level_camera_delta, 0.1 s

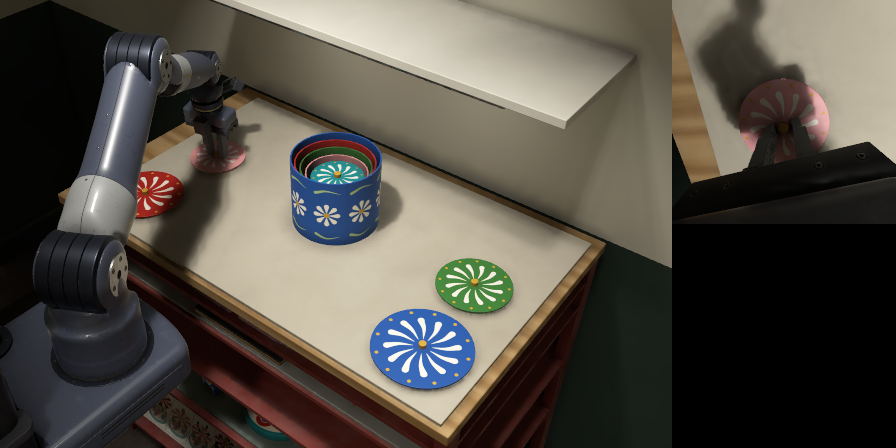R -271 1005 1479, 4 99 9, 89 0 -45, 25. Base. Camera 1038, 0 64 77, 100 0 0

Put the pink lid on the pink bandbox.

R500500501501500500482 B500500500
